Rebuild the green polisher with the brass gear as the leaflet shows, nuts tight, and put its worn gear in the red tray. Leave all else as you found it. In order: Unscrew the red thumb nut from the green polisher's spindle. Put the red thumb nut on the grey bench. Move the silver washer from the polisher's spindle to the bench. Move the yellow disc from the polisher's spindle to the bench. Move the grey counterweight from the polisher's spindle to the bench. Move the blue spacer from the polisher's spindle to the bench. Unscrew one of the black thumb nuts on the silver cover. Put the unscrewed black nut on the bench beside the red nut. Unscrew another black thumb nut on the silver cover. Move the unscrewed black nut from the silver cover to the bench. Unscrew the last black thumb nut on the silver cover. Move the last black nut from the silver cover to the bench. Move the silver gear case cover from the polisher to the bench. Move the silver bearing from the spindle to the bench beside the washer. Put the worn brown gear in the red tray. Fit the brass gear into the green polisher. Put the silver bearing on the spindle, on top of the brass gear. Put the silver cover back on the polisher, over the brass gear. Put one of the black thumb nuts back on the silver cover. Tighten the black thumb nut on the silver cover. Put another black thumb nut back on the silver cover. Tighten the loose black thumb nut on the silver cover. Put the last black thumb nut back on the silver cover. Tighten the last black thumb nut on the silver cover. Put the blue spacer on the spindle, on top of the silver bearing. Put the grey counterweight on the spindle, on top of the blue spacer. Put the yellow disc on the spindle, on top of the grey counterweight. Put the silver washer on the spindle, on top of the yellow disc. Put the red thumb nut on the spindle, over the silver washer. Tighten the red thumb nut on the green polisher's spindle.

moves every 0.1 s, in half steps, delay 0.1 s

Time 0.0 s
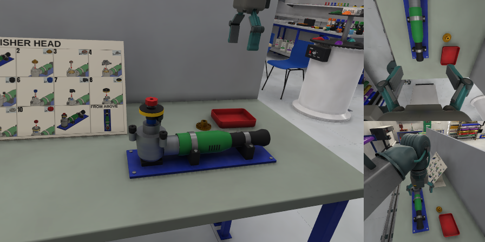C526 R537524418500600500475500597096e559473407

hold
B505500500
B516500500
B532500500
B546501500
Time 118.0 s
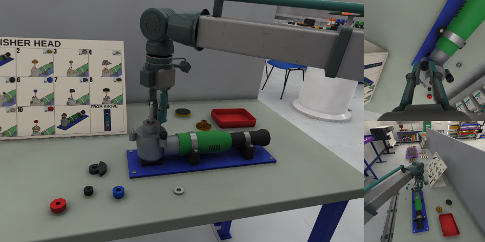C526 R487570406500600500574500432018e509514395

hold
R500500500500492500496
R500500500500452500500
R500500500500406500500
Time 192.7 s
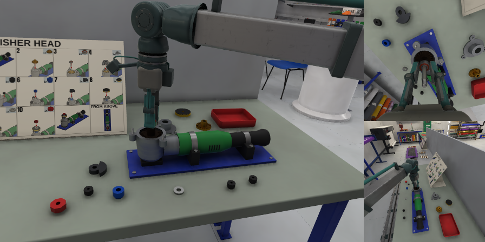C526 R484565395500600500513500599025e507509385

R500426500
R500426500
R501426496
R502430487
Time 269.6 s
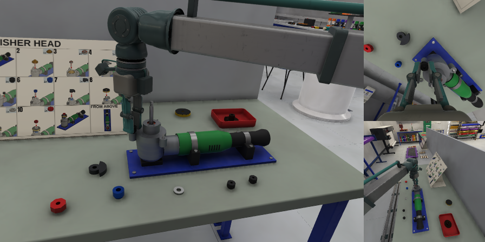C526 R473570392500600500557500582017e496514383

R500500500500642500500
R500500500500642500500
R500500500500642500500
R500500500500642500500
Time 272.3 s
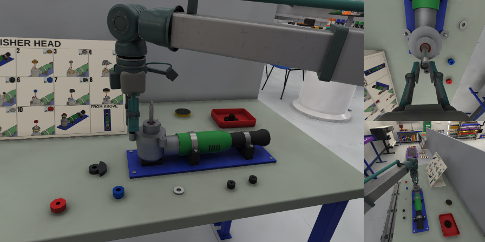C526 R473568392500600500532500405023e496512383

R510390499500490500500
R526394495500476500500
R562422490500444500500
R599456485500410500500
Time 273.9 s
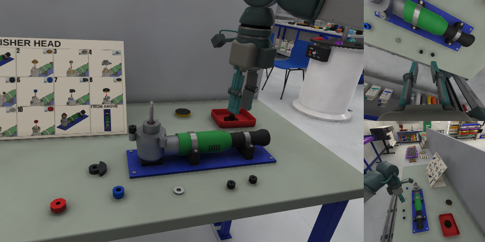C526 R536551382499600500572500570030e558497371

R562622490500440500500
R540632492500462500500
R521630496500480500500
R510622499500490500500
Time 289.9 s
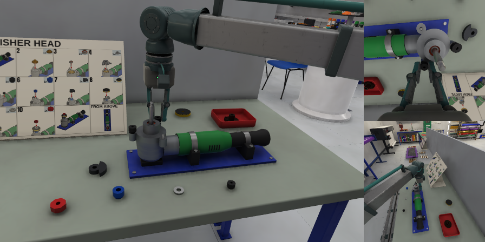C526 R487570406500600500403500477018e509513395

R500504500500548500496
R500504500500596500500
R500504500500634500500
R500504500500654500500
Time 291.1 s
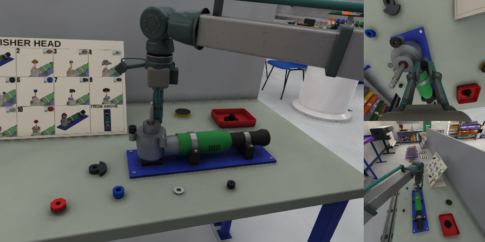C526 R487570406500600500508500600018e509513395

R500504500499662499500
R500504500499662499500
R500504500499662501500
R500504500500662500500
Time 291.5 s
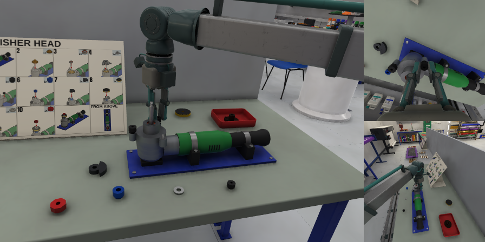C526 R487570406500600500582500558018e509513395

R500504500500662500500
R500504500500656500500
R500504500500618500500
R500504500500576500510
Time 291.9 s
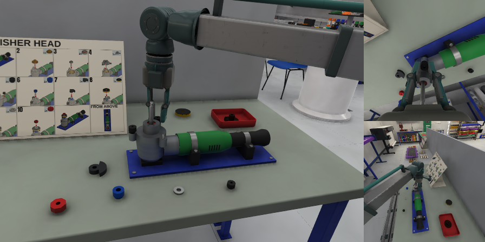C526 R487570406500600500597500475018e509513395

R500504500500536500505
hold
hold
hold
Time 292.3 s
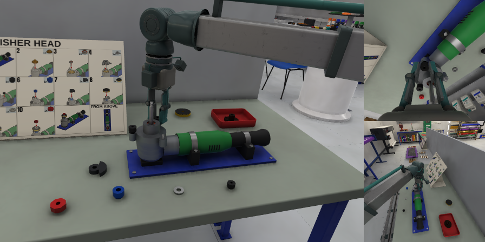C526 R487570406500600500584500446023e509514395

hold
hold
R500488500500452500500
R500476500500402500500
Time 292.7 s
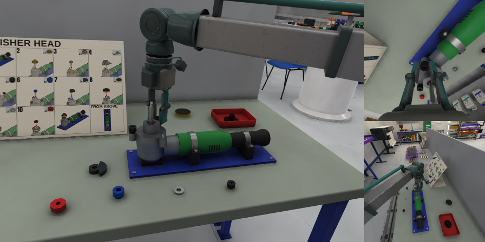C526 R487570406500600500584500446023e509514395

R500470500500360500500
R500470500500344500500
R500480500500340500500
R500488500500342500500
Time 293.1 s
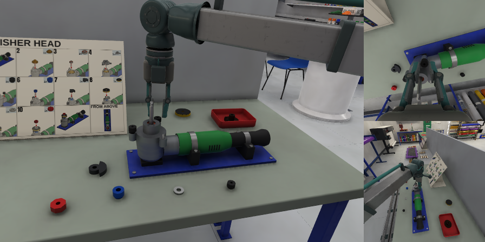C526 R487566406500600500599500514023e509510395

R500496500500344500500
R500498500500344500500
R500500500500344500500
R500500500500344500500
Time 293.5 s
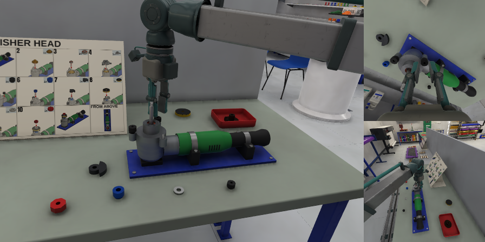C526 R487565406500600500545500589023e509509395

R500500500500344500500
R500500500500344500500
R500500500500344500500
R500500500501344501500
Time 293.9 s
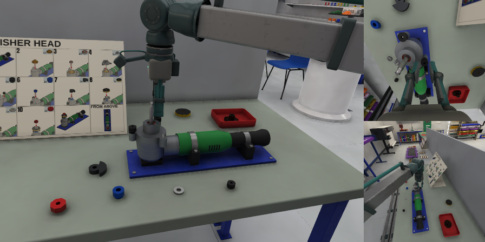C526 R487565406500600499472500596023e509509395

R500500500501344501500
R500502500501344501500
R500516500501342499500
R500530500501346499500
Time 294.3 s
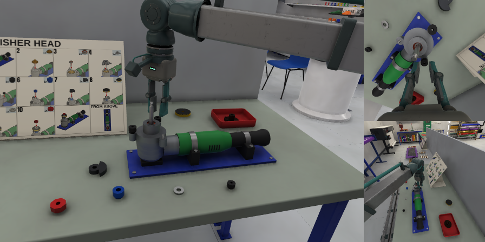C526 R487565406500600500409500542023e509509395

R500534500500378500500
R500526500500416500492
R500516500500456500500
hold
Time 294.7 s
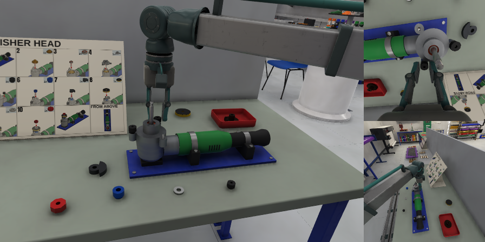C526 R487570406500600500402500479023e509513395

hold
R500500500500506500500
R500502500500548500500
R500502500500596500496
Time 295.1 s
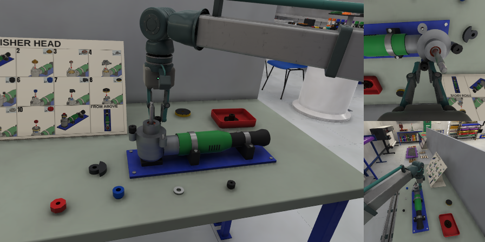C526 R487570406500600500403500476018e509514395

R500502500500634500500
R500502500500652500500
R500502500500658500500
R500502500500660500500
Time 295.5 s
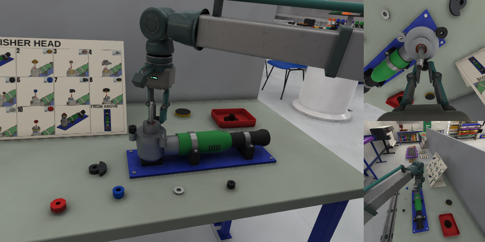C526 R487570406500600500410500543018e509514395

R500502500500660500500
R500502500500660500500
R500502500500660500500
R500502500500662500500
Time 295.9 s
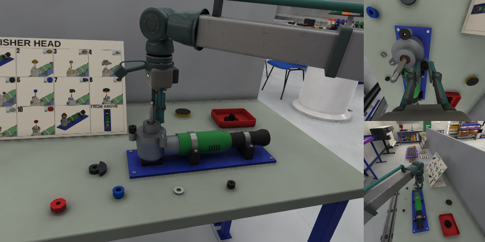C526 R487570406500600500476500597018e509514395

R500502500500662500500
R500502500500662500500
R500502500500660500500
R500502500500660500500
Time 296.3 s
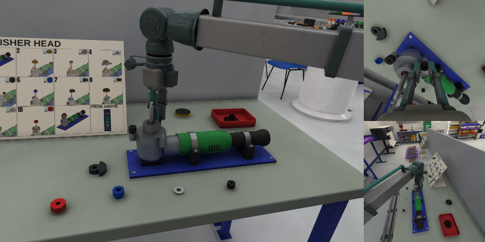C526 R487570406500600500559500580018e509514395

R500502500499660501500
R500502500500660500500
R500502500500660500500
R500502500500654500500
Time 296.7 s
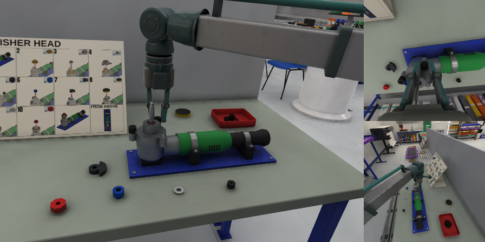C526 R487570406500600500600500506018e509514395

R500502500500618500500
R500500500500574500510
R500500500500534500505
hold
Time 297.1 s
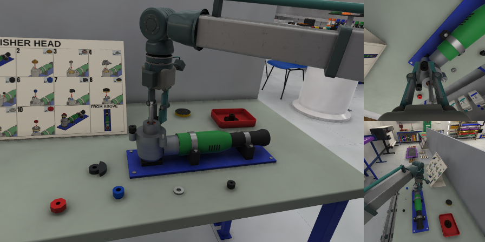C526 R487570406500600500585500447018e509514395

hold
hold
R500500500
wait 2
R500490500500450500500
R500478500500400500500
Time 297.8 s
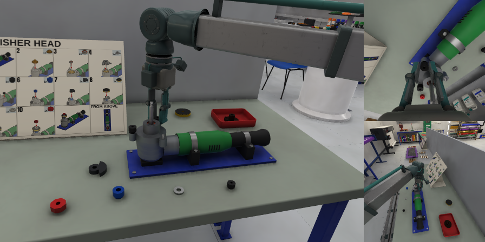C526 R487570406500600500583500445023e509514395

R500470500500360500500
R500470500500344500500
R500480500500342500500
R500488500500342500500
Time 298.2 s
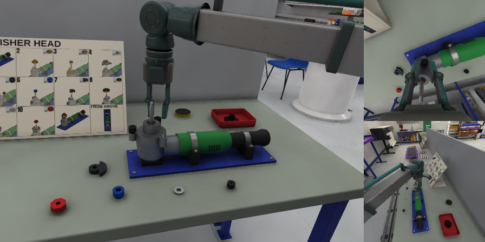C526 R487566406500600500600500503023e509510395

R500496500500344500500
R500498500500346500500
R500500500500346500500
R500500500500346500500
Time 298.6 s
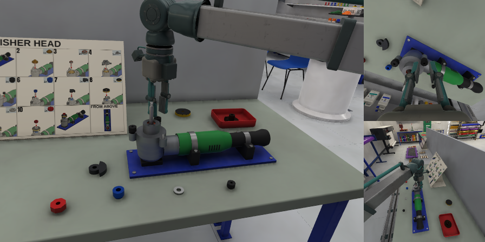C526 R487565406500600500563500578023e509509395

R500500500500346500500
R500500500500346500500
R500500500500346500500
R500500500500346500500
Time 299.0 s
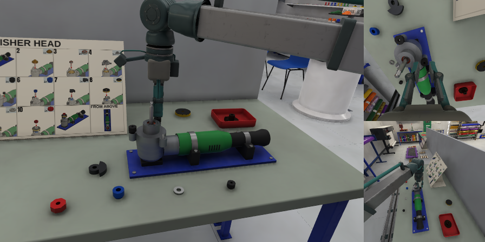C526 R487565406500600500484500599023e509509395

R500500500500346500500
R500502500500346500500
R500516500500342500500
R500530500500346500500
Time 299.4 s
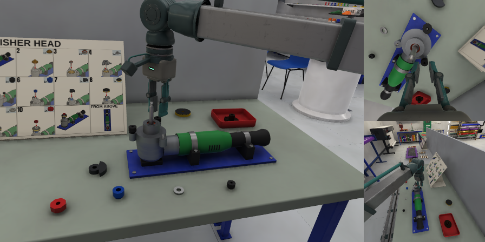C526 R487565406500600500416500554023e509509395

R500534500500378500500
R500526500500418500492
R500516500500456500500
hold
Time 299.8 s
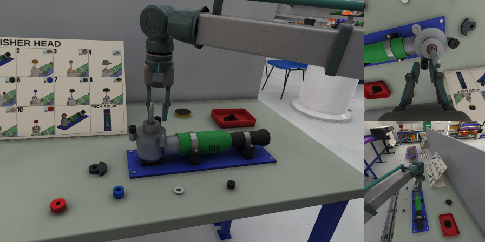C526 R487569406500600500401500485023e509513395

hold
hold
hold
R500500500500508500496
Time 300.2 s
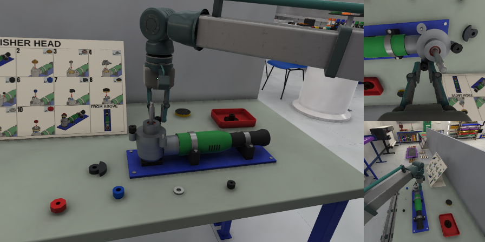C526 R487570406500600500403500477018e509514395

R500500500500548500500
R500500500500596500500
R500500500500634500500
R500500500500650500500
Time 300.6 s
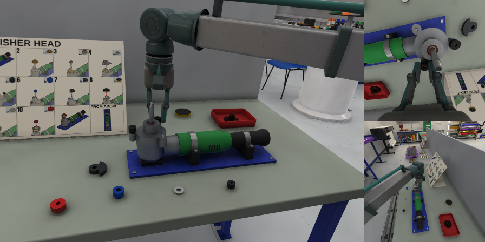C526 R487570406500600500400500497018e509514395

R500500500500656500500
R500500500500658500500
R500500500500660500500
R500500500500660500500
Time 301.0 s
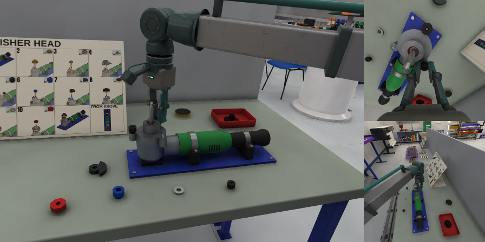C526 R487570406500600500430500572018e509514395

R500500500500660500500
R500500500500658500500
R500500500500658500500
R500500500500658500500
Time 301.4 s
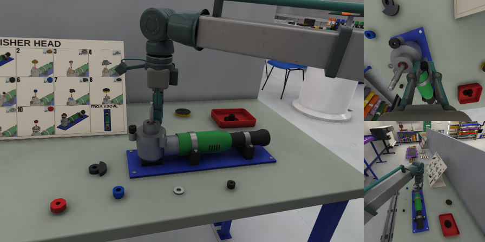C526 R487570406500600500510500599018e509514395

R500500500500660500500
R500500500500660500500
R500500500500660500500
R500500500500660500500
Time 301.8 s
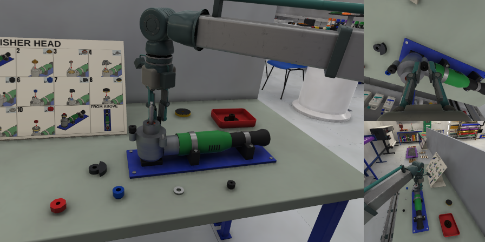C526 R487570406500600500583500557018e509514395

R500500500500660500500
R500500500500652500500
R500500500500614500500
R500500500500572500510
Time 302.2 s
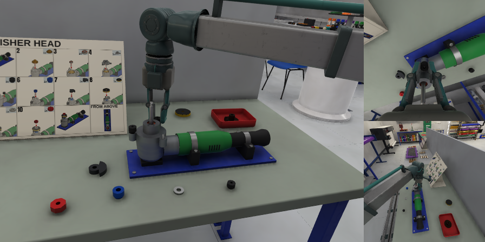C526 R487570406500600500596500474018e509514395

R500500500500534500505
hold
hold
hold
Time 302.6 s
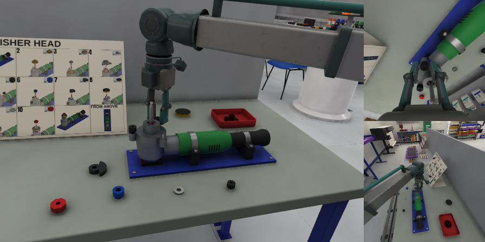C526 R487570406500600500584500445027e509514395

hold
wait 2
R500490500500450500500
R500478500500400500500
R500470500500358500500
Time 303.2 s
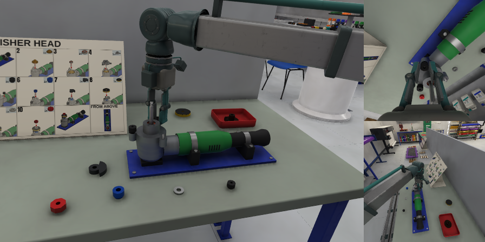C526 R487570406500600500589500454023e509513395

R500470500500344500500
R500480500500340500500
R500490500500342500500
R500496500500342500500
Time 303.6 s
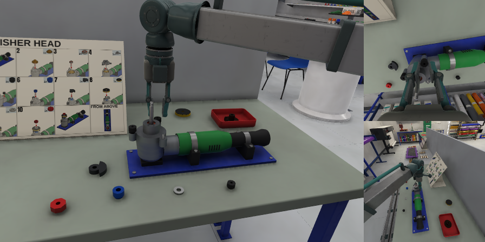C526 R487566406500600500597500525023e509510395

R500498500500344500500
R500498500500344500500
R500500500500344500500
R500500500500344500500
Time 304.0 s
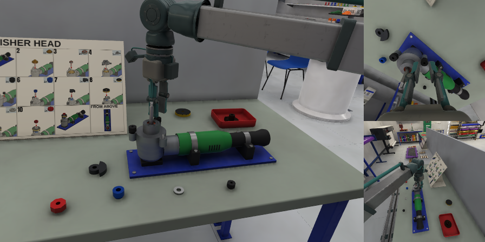C526 R487565406500600500534500594023e509509395

R500500500500342500500
R500500500500342500500
R500500500500344500500
R500500500500344500500
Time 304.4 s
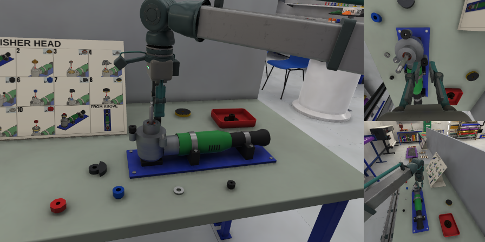C526 R487565406500600500461500592023e509509395

R500502500500344500500
R500516500500340500500
R500530500500346500500
R500534500500378500500
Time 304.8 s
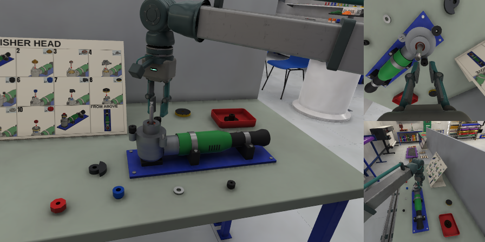C526 R487566406500600500405500530023e509510395

R500528500501418501492
R500516500501456501500
hold
hold
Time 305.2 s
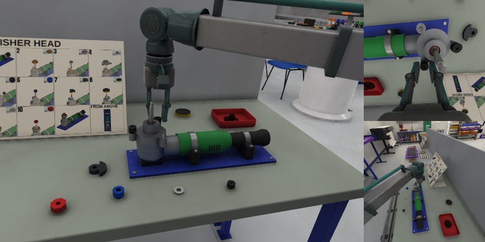C526 R487570406500600500403500475021e509514395

R500500500500506500500
R500500500500548500500
R500500500499596499496
R500500500499636499500
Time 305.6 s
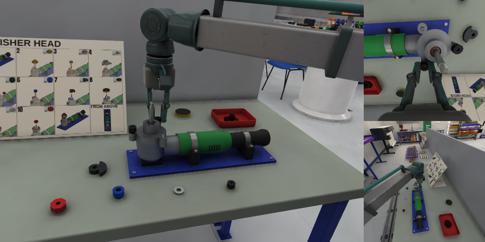C526 R487570406500600500402500478018e509514395

R500500500499654499500
R500500500500658500500
R500500500500660500500
R500500500500660500500
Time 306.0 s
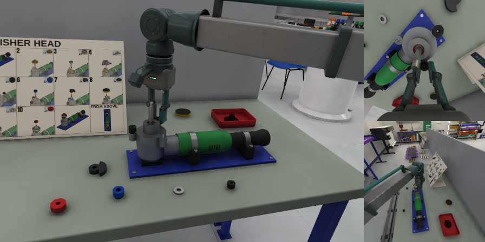C526 R487570406500600500415500552018e509514395

R500500500500662500500
R500500500500662500500
R500500500500662500500
R500500500500662500500
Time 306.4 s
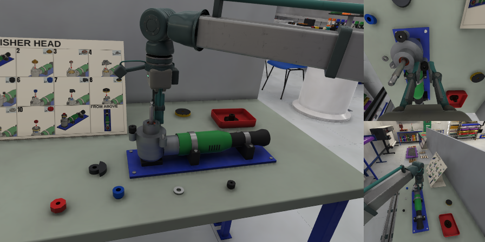C526 R487570406500600500497500600018e509514395

R500500500500662500500
R500500500500662500500
R500500500500660500500
R500500500500660500500
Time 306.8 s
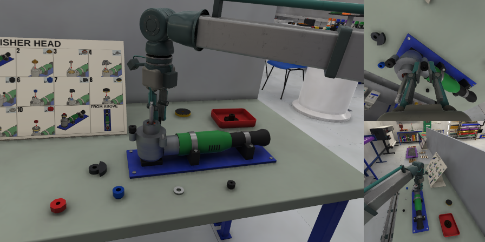C526 R487570406500600500568500573018e509514395

R500500500500660500500
R500500500500662500500
R500500500500654500500
R500500500500618500500
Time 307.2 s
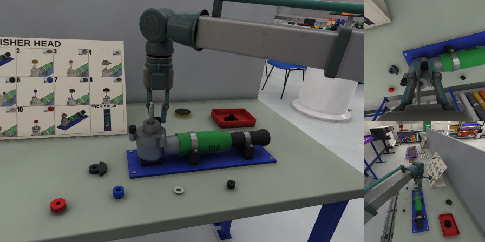C526 R487570406500600500600500495018e509514395

R500500500500574500510
R500500500500534500505
hold
hold
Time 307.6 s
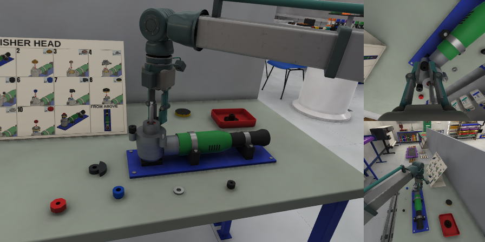C526 R487570406500600500584500445025e509514395

hold
hold
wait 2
R500490500500450500500
R500478500500400500500
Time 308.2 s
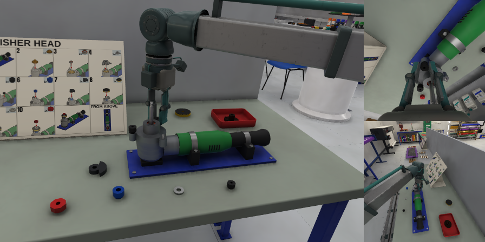C526 R487570406500600500583500444023e509514395

R500470500500360500500
R500470500500346500500
R500480500500344500500
R500488500500346500500
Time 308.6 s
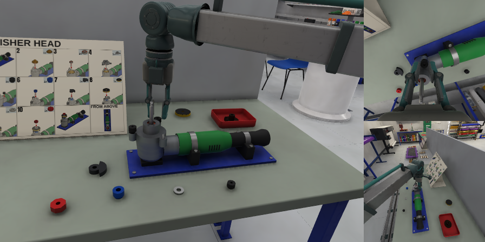C526 R487567406500600500600500502023e509511395

R500496500500348500500
R500498500500350500500
R500500500500352500500
R500500500500352500500
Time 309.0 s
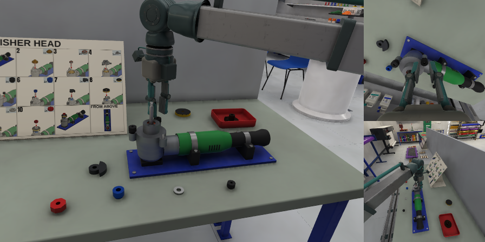C526 R487565406500600500565500576023e509509395

R500500500500352500500
R500500500500352500500
R500500500500352500500
R500502500500356500500
